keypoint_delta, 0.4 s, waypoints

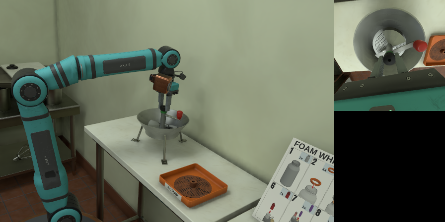R 27 523 1350, 0 100 0, 72 0 -70, 30. Camera 725, 3 37 93, 100 -7 0

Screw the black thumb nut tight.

R499500499476500461527500537
